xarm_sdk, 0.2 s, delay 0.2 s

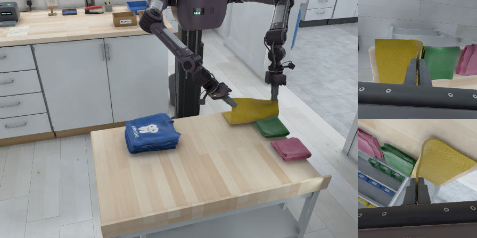R 656 -18 906, 20 72 -66, -83 -24 -51, 3. L 653 193 911, 23 0 -97, 97 1 23, 3. Base. Camera 1842 -619 1713, -79 23 -56, 27 96 2
right.set_servo_cartesian([656.5, -18.2, 906.3, -142.6, 33.3, -51.2])
right.set_gripper_position(22)
left.set_servo_cartesian([653.1, 193.0, 911.0, 166.5, 0.0, 90.6])
left.set_gripper_position(26)
base.move(0.0, 0.0, 0.0)

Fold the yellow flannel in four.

right.set_servo_cartesian([639.2, -18.2, 887.3, -135.9, 18.8, -40.0])
right.set_gripper_position(0)
left.set_servo_cartesian([638.2, 191.7, 891.5, 168.5, 0.0, 90.4])
left.set_gripper_position(0)
base.move(0.1, -0.3, 0.0)
